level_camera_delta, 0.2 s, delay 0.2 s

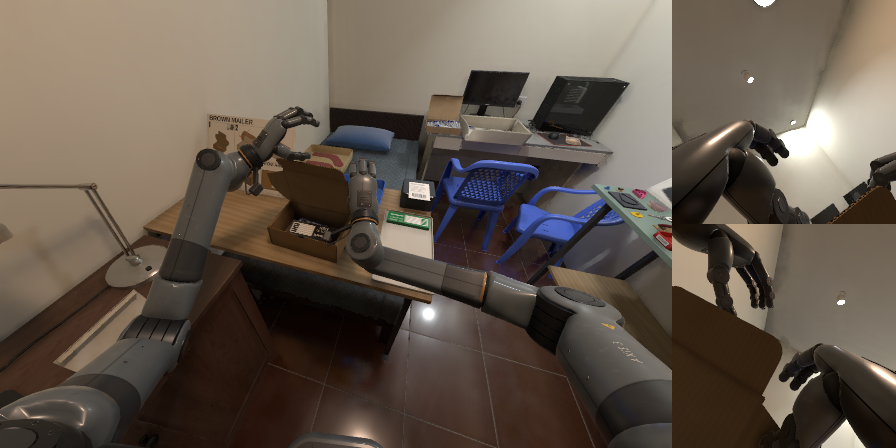R 57 328 546, 4 30 95, 2 -95 30, 66, tips 16 5 123, 27 88 125, 6 88 124, -16 88 121. L -70 221 571, 79 30 54, -25 95 -17, 67, tips 17 -5 124, 27 -88 125, 6 -88 124, -16 -88 121. Base. Head 5 42. Camera 556, 0 67 74, 100 0 0

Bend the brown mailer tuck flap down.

R490495506506500500499t500501500i500500500m500500500r500500500 L490540481506499492500t500500500i500500500m500500500r500500500 B500500500
